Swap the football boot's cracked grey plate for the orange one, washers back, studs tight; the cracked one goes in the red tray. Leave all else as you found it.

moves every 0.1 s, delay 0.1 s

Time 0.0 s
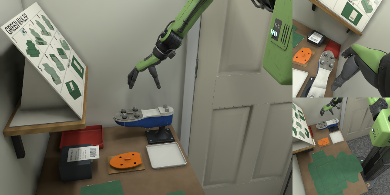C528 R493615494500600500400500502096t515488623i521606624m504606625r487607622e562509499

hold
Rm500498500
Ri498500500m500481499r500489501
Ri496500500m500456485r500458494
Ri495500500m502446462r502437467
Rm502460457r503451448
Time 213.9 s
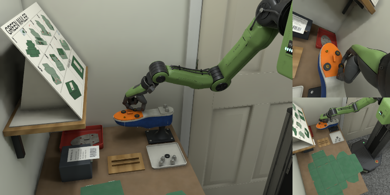C528 R483643491503600507407501536008t517530607i518562608m507545564r490542557e572611505

Rt500496500i500505500
Rt500494500i499507500m500499504r500499503
Ri499507499m500500506r500499505
Rt499498499i498506499m500500506r500498506
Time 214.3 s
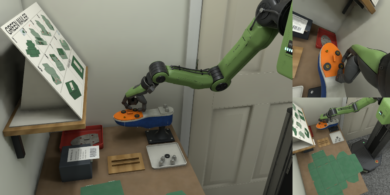C528 R483643491503600507407501536016t517525607i518568608m507544566r490541559e572611505

Ri499502500m500500505r500499505
Ri500499501m500499504
R500498500i500498500r500500502
R500494500500501500500
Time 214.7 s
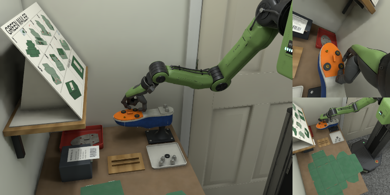C528 R483643491503600507407501536019t516524606i517571608m507544573r490540565e572611505

R500488500500502500500
R500483500500503500500
R501481499
R502481497500502500500
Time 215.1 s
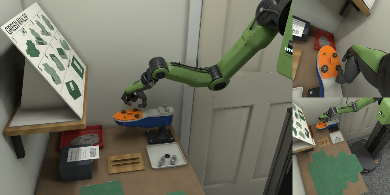C528 R483638491503600507408500539018t516524606i517570607m507544574r490540566e570610505

R507485489500498500500
R517491475499491500500
R525497465499486500500
R528500461499484500500
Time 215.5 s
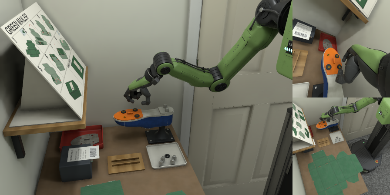C528 R487632484502600506405500532018t516524606i517570607m507544574r490540566e571611503

R529504460498483500500
R529506460497483500500
R529513464497484500500
R528524470497486500500
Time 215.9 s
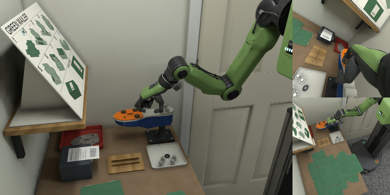C528 R500634468501600504400500507018t516524606i517570607m507544574r490540566e581617496

R527534477497488500500
R525541482498490500500
R523544486498492500500
R520545488498493500500
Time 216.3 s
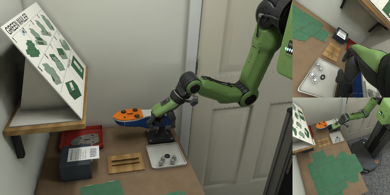C528 R511649459500600501400500490018t516524606i517570607m507544574r490540566e597622491

R515542491499495500500
R509537495499496500500
R504529498
R501521499500499500500
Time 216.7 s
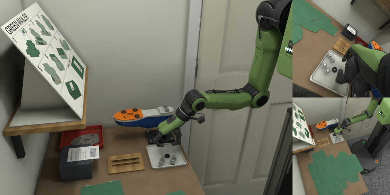C528 R517666456500600500401500483018t516524606i517570607m507544574r490540566e608622489

R500511499
R500504499
hold
hold
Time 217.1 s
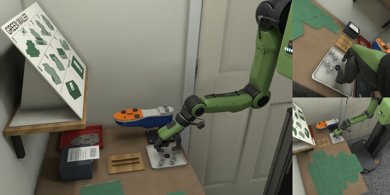C528 R517671456500600499402500483018t516524606i517570607m507544574r490540566e609622488

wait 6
R499499500
hold
hold
hold
R499503499500500500500
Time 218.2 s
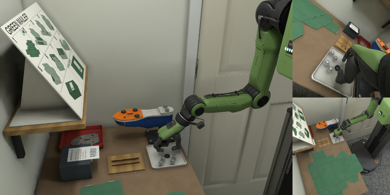C528 R516670456500600499402500483018t516524606i517570607m507544574r490540566e608622488

R498506498
R498508498
R499508499
R500510500
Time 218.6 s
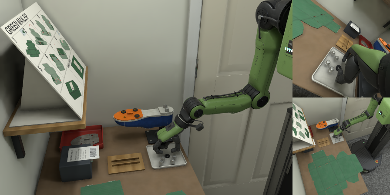C528 R516673455501600499402500482018t516524606i517570607m507544574r490540566e608623487

R501511500
R500509500500499500500
R500506500
R500503500
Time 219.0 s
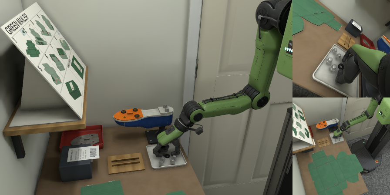C528 R516677455501600499402500482018t516524606i517570607m507544574r490540566e608623487

hold
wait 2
Rt501503500i500496500
Rt501504500
Rt501504500i501496500
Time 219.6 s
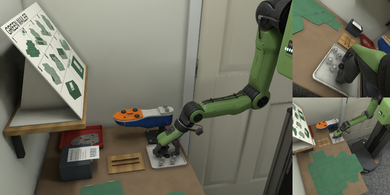C528 R516677455500600499402500482017t517524606i517569607m507544574r490540566e608623487

Ri500496500
Rt500502500i500496500
Rt500502500i500496500
Rt500503500i500496501
